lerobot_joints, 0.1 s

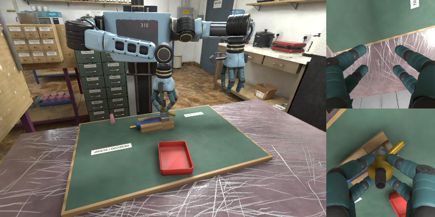R joints 88 -6 -99 83 -90 79 -162, 372 128 107, -1 2 -100, 32 95 2, 13, tips 20 -14 128, 19 15 129, -19 15 129, -19 -15 129. L joints 133 91 -126 123 89 -98 32, 368 393 200, 0 8 -100, -100 0 0, 41, tips 19 29 131, 19 -29 131, -19 -29 131, -19 29 131. Torso joints 682. Base. Camera 1004 107 435, -88 2 -47, 2 100 1
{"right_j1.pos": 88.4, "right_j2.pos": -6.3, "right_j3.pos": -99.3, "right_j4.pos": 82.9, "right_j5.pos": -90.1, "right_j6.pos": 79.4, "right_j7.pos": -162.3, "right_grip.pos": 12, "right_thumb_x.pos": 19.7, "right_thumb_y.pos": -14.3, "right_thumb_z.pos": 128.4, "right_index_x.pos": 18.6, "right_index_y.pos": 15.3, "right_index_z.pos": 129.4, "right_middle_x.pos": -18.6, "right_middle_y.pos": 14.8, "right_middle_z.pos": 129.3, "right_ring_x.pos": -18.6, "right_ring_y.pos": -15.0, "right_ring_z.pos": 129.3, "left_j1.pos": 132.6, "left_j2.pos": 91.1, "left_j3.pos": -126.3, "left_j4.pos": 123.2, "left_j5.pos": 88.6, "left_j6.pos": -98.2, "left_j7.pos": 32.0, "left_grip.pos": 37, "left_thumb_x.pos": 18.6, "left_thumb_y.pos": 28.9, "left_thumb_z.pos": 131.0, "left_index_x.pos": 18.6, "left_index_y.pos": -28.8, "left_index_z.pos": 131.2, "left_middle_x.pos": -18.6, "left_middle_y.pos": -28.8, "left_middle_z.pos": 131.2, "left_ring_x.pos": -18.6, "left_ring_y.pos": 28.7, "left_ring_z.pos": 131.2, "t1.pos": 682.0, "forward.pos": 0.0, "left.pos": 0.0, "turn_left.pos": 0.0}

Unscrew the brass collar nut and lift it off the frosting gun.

{"right_j1.pos": 88.5, "right_j2.pos": -6.3, "right_j3.pos": -99.2, "right_j4.pos": 83.0, "right_j5.pos": -90.1, "right_j6.pos": 79.5, "right_j7.pos": -163.8, "right_grip.pos": 0, "right_thumb_x.pos": 18.7, "right_thumb_y.pos": -3.4, "right_thumb_z.pos": 124.0, "right_index_x.pos": 20.1, "right_index_y.pos": -4.6, "right_index_z.pos": 119.4, "right_middle_x.pos": -17.1, "right_middle_y.pos": -4.1, "right_middle_z.pos": 119.3, "right_ring_x.pos": -17.1, "right_ring_y.pos": 3.9, "right_ring_z.pos": 119.4, "left_j1.pos": 132.6, "left_j2.pos": 91.2, "left_j3.pos": -126.3, "left_j4.pos": 123.2, "left_j5.pos": 88.6, "left_j6.pos": -98.2, "left_j7.pos": 32.0, "left_grip.pos": 37, "left_thumb_x.pos": 18.6, "left_thumb_y.pos": 28.2, "left_thumb_z.pos": 130.5, "left_index_x.pos": 18.6, "left_index_y.pos": -29.3, "left_index_z.pos": 130.6, "left_middle_x.pos": -18.6, "left_middle_y.pos": -29.3, "left_middle_z.pos": 130.6, "left_ring_x.pos": -18.6, "left_ring_y.pos": 29.3, "left_ring_z.pos": 130.6, "t1.pos": 682.2, "forward.pos": 0.0, "left.pos": 0.0, "turn_left.pos": 0.0}
